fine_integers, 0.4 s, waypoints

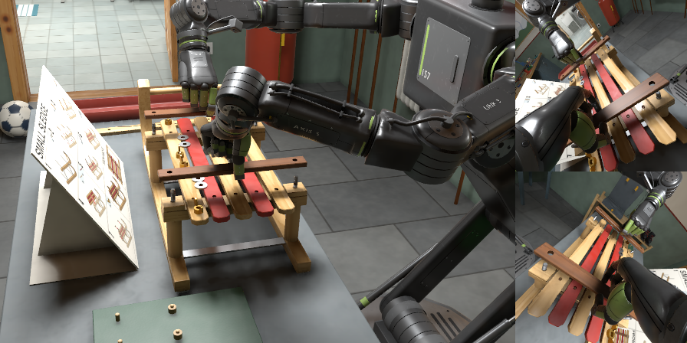R 578 -129 184, 0 0 -100, -2 100 0, 12, tips 17 28 106, 18 65 107, 6 45 62, -10 43 56, -22 42 51. L 578 136 186, 0 0 -100, 0 100 0, 12, tips 17 -28 107, 18 -64 108, 6 -45 63, -10 -42 56, -22 -42 51. Base. Camera 796 1018 703, -25 -83 -49, -96 26 4
57776,-12928,18420,-239,31401,-31,1181,1738,2848,10620,1752,6542,10703,648,4517,6249,-1007,4322,5565,-2176,4153,5132,57823,13553,18597,-72,-31396,60,1173,1740,-2785,10681,1816,-6437,10804,633,-4479,6292,-993,-4232,5593,-2192,-4165,5070,0,0,0

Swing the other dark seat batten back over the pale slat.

57926,-13545,17864,-490,31414,-37,0,1770,3643,10304,1879,5796,10397,652,4438,6323,-1039,4271,5576,-2133,4150,5135,57646,14123,17937,-42,-31389,51,0,1829,-3548,10319,1963,-5452,10351,633,-4481,6283,-1004,-4252,5579,-2162,-4163,5059,0,-1,2
